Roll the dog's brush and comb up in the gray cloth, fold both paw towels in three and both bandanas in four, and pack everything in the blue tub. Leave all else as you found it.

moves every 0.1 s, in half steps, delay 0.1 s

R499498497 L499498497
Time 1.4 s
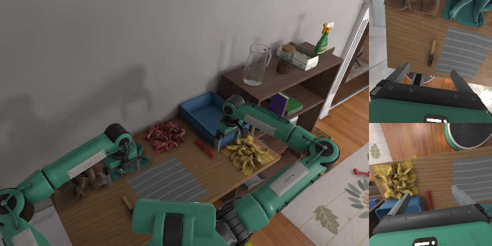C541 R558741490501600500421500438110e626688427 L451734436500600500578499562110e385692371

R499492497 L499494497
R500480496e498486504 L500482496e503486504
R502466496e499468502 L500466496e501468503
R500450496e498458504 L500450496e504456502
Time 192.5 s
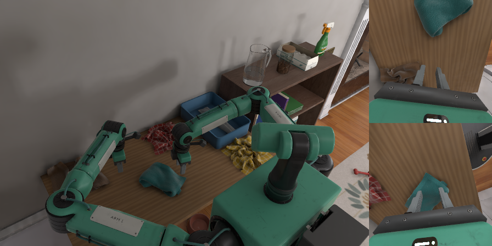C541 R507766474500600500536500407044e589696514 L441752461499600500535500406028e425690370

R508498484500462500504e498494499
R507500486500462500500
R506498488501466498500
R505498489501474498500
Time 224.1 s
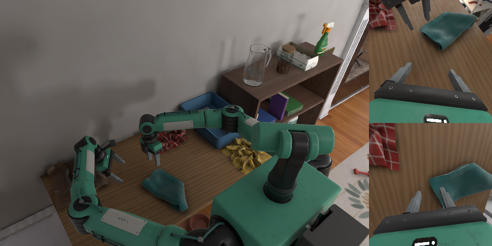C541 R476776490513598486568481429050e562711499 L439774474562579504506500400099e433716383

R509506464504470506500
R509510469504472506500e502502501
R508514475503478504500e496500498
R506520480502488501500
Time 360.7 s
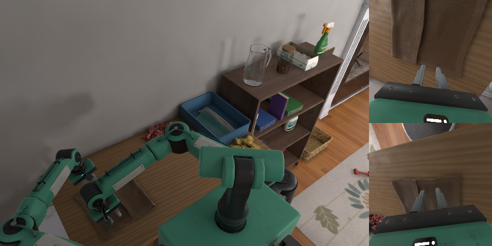C541 R441777417521596517424527440028e504701457 L408775457521596517425527440028e393704357

R456512464485500520500 L452512462485502520500
R457516462485500520500 L454516463485502520500
R465514471487500516500 L465516471488500514500
R479510480493498510500 L478510482493500510500
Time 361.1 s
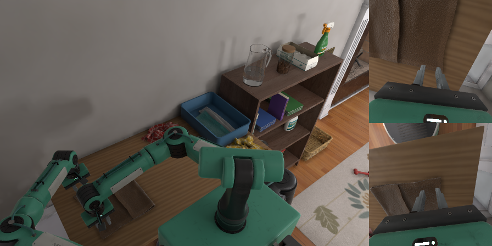C541 R431780409508599506422510439028e503706455 L398778450508599507422510438028e392701355

R491504491497498505500 L491504491495500504500
hold
hold
hold
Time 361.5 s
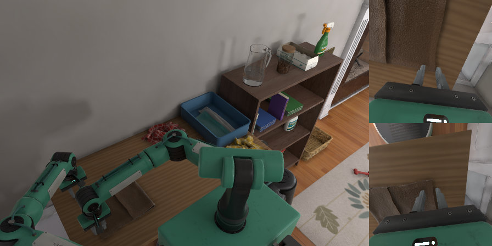C541 R428781407504600503422505438028e502708454 L394780447504600503422505438028e392701355

R501504498 L499504497
R499510497500502500500 L495512493501500503500
R497518496 L493520492e501506498
R496524495 L493522492e502508501
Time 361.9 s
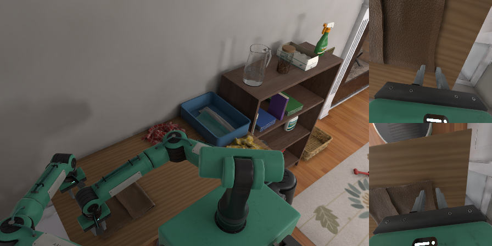C541 R427783406504600503422505438028e502709454 L393782446503600503422504438028e392702355

R499524497499500502500 L496522495e504512506
R503520499 L499520497
R503512499 L503512499
R502506501 L504506500
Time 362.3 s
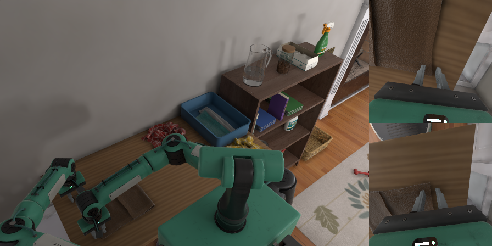C541 R427788406503600502421504438028e502712453 L392787446503600503422504438028e392703355

R503502499
hold
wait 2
R502498501 L503500499
R502500501 L503502499
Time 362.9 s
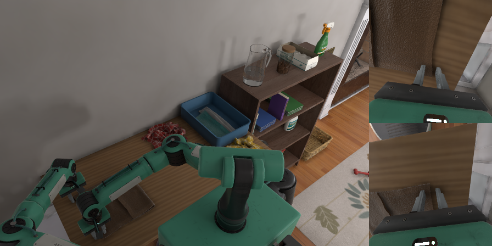C541 R427789406503600502421504438028e502712452 L392787446503600503422504438028e393704355

R503502499 L503504499
R503504499 L503504499
R503504499 L503504499
R503504499 L503504499
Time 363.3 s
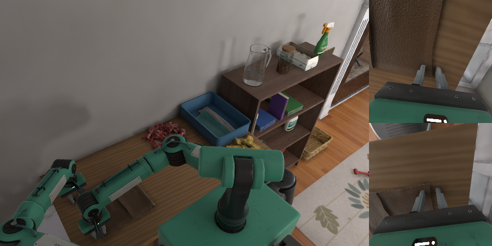C541 R427790406503600502421504438028e502713452 L392788446503600503422504438028e393705355

R503504499 L503506499
hold
R504504500500500500496 L504504500500502500496
hold
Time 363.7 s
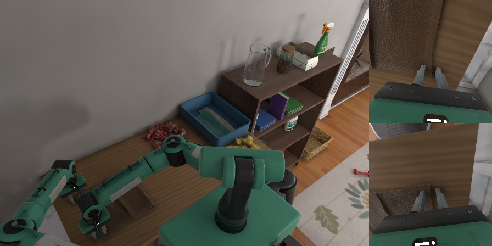C541 R427790406503600503421504438028e502713452 L392789446503600503422504438028e393705355

R505504503500500500495 L506504501499500502496
R507504504 L505504503
R507504504499500502496 L505504503498500499495
R507504504 L507504504
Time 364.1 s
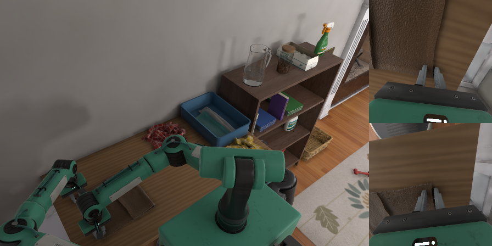C541 R427790406503600503422504438020e502713452 L393789446503600503422504438020e393705356

R507504504498500499495 L508504502499500502495
R509504505 L508504502
R507504504500502500497 L506504501500500500496
R507502504 L505504503
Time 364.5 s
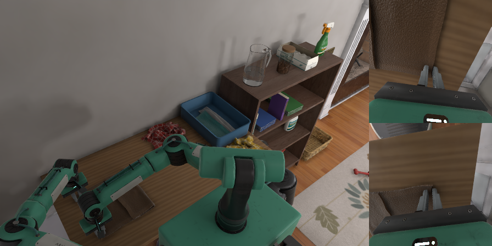C541 R428790407503600502422504438012e503713453 L394789447503600503422504438012e393705356

R509504505500500500497 L507504504500500500497
R509504505
L507506504
R505504503
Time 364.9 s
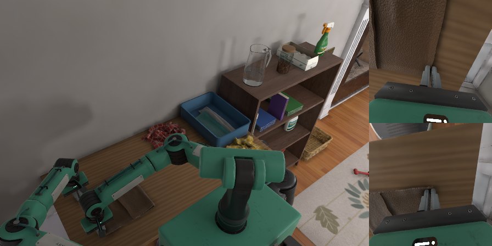C541 R429790407503600502421504438005e503713454 L394789447503600503422504438005e393705357

R505504503
R505504503500500500490 L503504499500500500490
hold
hold
